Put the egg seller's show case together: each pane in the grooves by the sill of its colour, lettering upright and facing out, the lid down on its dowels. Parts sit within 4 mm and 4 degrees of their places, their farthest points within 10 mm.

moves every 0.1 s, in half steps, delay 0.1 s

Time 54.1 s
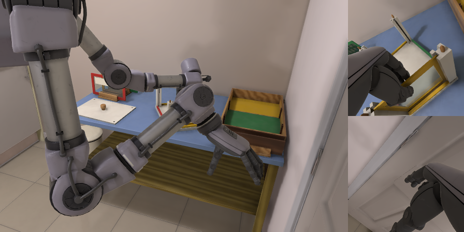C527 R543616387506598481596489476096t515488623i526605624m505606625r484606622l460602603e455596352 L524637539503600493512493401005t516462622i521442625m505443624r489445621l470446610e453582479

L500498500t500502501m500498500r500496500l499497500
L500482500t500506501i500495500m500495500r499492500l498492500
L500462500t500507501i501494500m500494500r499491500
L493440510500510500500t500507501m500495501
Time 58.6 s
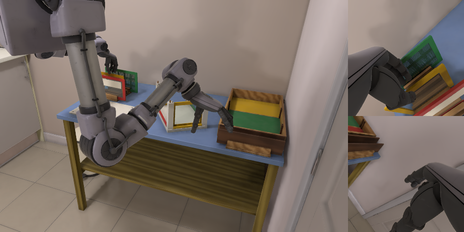C527 R536616445511598483599489502096t515488623i526605624m505606625r484606622l460602603e460596388 L415634636500600500451500413021t515471624i522435625m505435625r488435622l468435610e364576544

L500520500t500499500i500501500m500501500r500501500
Lt500499500r500501500
Lt500492498i500504499m500503499
L500500500t500501500i500500501m500501500
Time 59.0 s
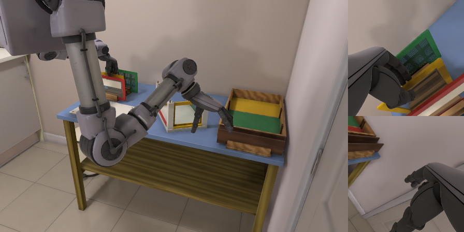C527 R536616445511598483599489502096t515488623i526605624m505606625r484606622l460602603e460596388 L415637636500600500451500413015t515467624i522437625m505437625r488437622l468436610e365577543

Lt500499500i500501500r500502500l500502500
L500500500t499505502i500499501r500501500l501503500
Lt500499501i500503500m500504500r500504500l501506500
Lt500497501i500505500r500505500l501506500
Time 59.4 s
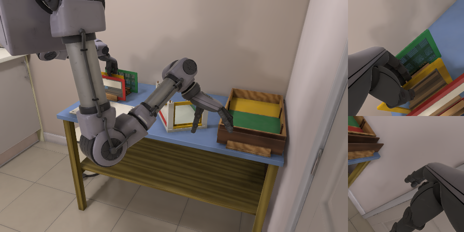C527 R536616445511598483599489502096t515488623i526605624m505606625r484606622l460602603e460596388 L415637636500600500451500413015t515468624i522438626m505438625r488439622l469439610e365577543

Lt500495500i499506500m500505500l501506500
Lt500495500i499506500m500505500r500505500l501506500
Lt500495500i499505500m500505500r500505500
Lt500495500i499506500m500505500r500505500
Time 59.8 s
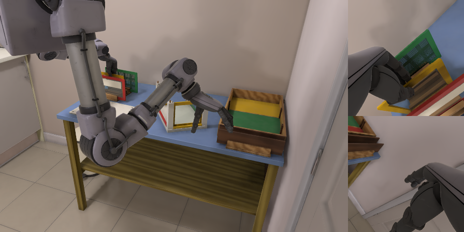C527 R536616445511598483599489502096t515488623i526605624m505606625r484606622l460602603e460596388 L415637636500600500451500413003t515463625i521444626m505445625r489445622l471446610e365577543

Lt500500499i500501500m500505500r500504500
Lt501487496i499507497m500502499r500504500l501503499
Lt503472487i499514493m500505496
Lt506460478i498521490m500508495r500506497
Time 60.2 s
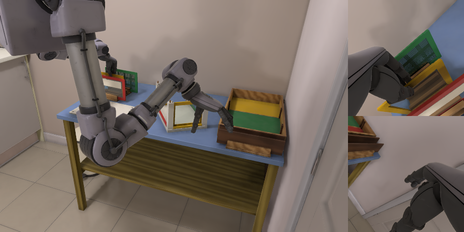C527 R536616445511598483599489502096t515488623i526605624m505606625r484606622l460602603e460596388 L415637636500600500451500413000t515461624i521446626m505447625r489448622l471449609e365577543

Li498521489r501507496
Li498522489m500510495r501508496
L500498500r501507497
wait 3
L500496500
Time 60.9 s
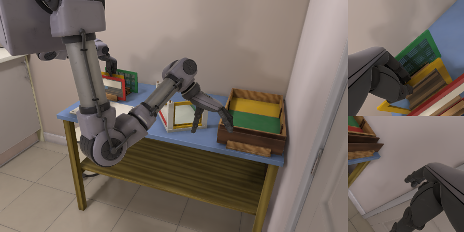C527 R536616445511598483599489502096t515488623i526605624m505606625r484606622l460602603e460596388 L415637636500600500451500413000t515460624i521446625m505447625r489448622l471450609e365576543

L500484500
L500466500
L500442500
L498424500
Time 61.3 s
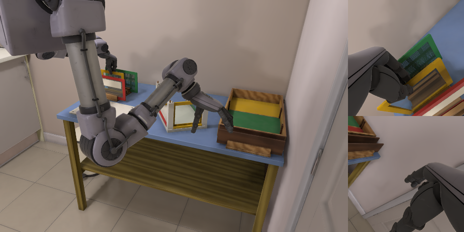C527 R536616445511598483599489502096t515488623i526605624m505606625r484606622l460602603e460596388 L415630636500600501451500413000t515460624i521446626m505447625r489449622l471450609e361574544

L500408502
L500396502
L502394500498498500500
L506398496498494498500
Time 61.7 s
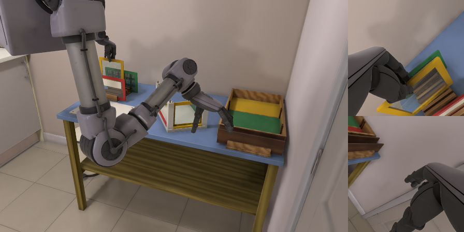C527 R536616445511598483599489502096t515488623i526605624m505606625r484606622l460602603e460596388 L415609636499600500451500413000t515459624i521446626m505447625r489449622l471450609e353566550

L529408486500486498500
L552424473502478500500
L574456460502478500500
L587478453502480500500
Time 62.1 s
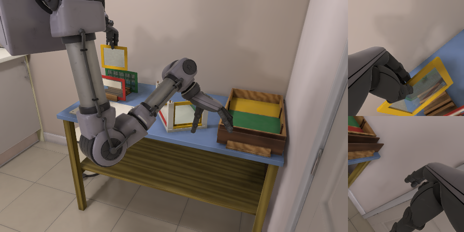C527 R536616445511598483599489502096t515488623i526605624m505606625r484606622l460602603e460596388 L424593631500600502463502407000t515459624i521446626m505447625r489449622l471450609e360568551

L595492449500480500500
L597498449500480500500
L595502449502482500500
L595502447502482500500
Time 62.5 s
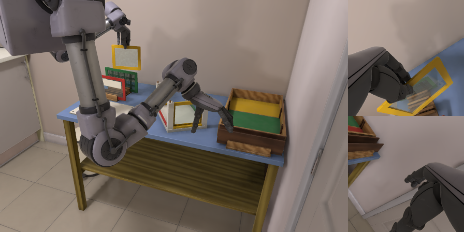C527 R536616445511598483599489502096t515488623i526605624m505606625r484606622l460602603e460596388 L445592620500600503477503403000t515459624i521446626m505447625r489449622l471450609e389580541

L595502449502482500500
L593500451502482500500
L593500451502482500500t506464480i498523489r501507496
L591500451502482500500
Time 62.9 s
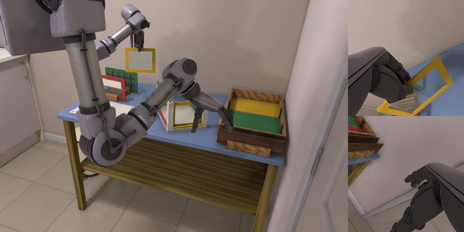C527 R536616445511598483599489502096t515488623i526605624m505606625r484606622l460602603e460596388 L465592609500600504491504400000t515459624i521445626m505447625r489449622l471450609e414581528

L593500451502482500500
L593500451500482500500
L587500455500484500500i498524488r500505498
L580500456502486500500
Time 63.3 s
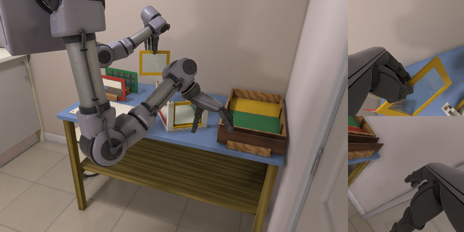C527 R536616445511598483599489502096t515488623i526605624m505606625r484606622l460602603e460596388 L485592599499600505505505400000t515459624i521445626m505447625r489450621l471450609e433574518

L564500465502488500500
L541500478502492500500
L521500489
hold
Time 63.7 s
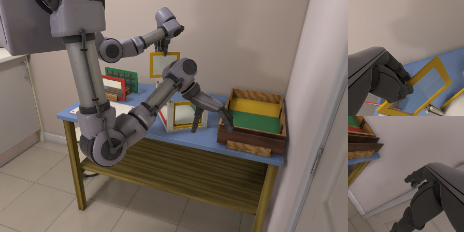C527 R536616445511598483599489502096t515488623i526605624m505606625r484606622l460602603e460596388 L495592593499600506511506401000t515459624i521445626m505447625r489450621l471450609e440570514

L500500500
hold
B501499500
B509498500
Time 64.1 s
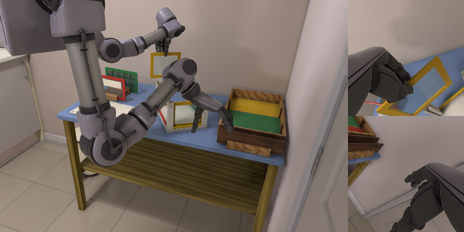C527 R536616445511598483599489502096t515488623i526605624m505606625r484606622l460602603e461596388 L495592593499600506511506401000t515459624i521445626m505447625r489450621l471450609e440570514

B523495500
B533493500
L506496502500498500500 B533493500
B523496500
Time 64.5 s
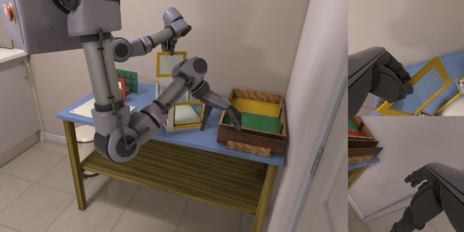C527 R547615450511598483599489502096t515488623i526605624m505606625r484606622l460602603e471596393 L506592599499600506511506401000t515459624i521445626m505447625r489450621l471450609e451569520

hold
hold
hold
hold
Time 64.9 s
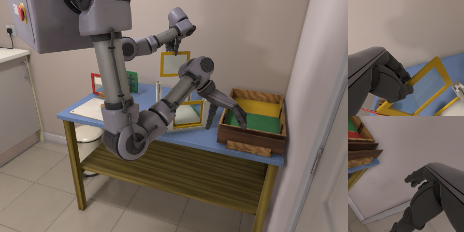C527 R549616451511598483599489502096t515488623i526605624m505606625r484606622l460602603e473596394 L508592599499600506512506401000t515459624i521445626m505447625r489450621l471450609e453569521

hold
hold
Lt505465480m500509495r500506497
hold
hold
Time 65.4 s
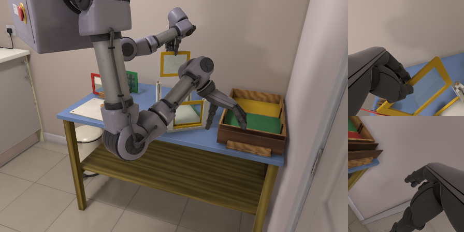C527 R549616451511598483599489502096t515488623i526605624m505606625r484606622l460602603e473596394 L508592599499600506512506401000t515459624i521445626m505447625r489450621l471450609e453569521

L508508500500504508500
L514516503497508514500
L512524503497508510500
L504530500
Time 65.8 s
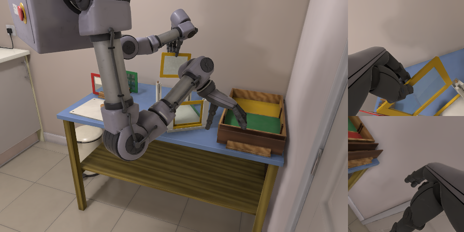C527 R549616451511598483599489502096t515488623i526605624m505606625r484606622l460602603e473596394 L510595600492600505507505400000t515459624i521445626m505447625r489450621l471450609e454567522

L500532498500500500500
L502526500
L506516502
L508510502
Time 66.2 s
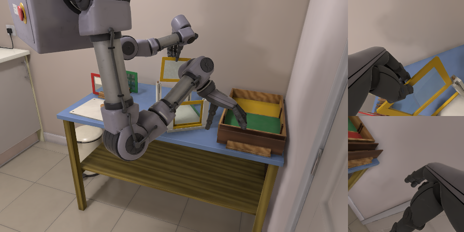C527 R549616451511598483599489502096t515488623i526605624m505606625r484606622l460602603e473596394 L510601600492600505507505400000t515459624i521445626m505447625r489450621l471450609e454568522

L504510500502500498500
L498510500502500496500t504465481i498525487
L490516497500500494500
L488516497502500492500
